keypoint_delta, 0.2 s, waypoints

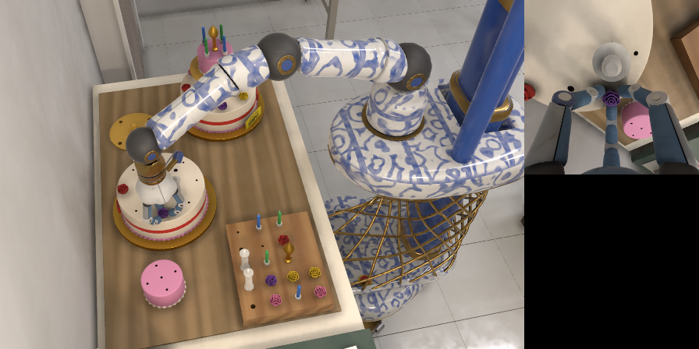R -235 1101 739, 1 100 3, 51 2 -86, 25, tips 0 -20 146, 17 10 146, -19 11 145. Base. Camera 1217, 0 79 61, 100 0 0

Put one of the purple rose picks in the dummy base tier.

R500500500496500508505500493t500494500i505503500m496503501 B501500500
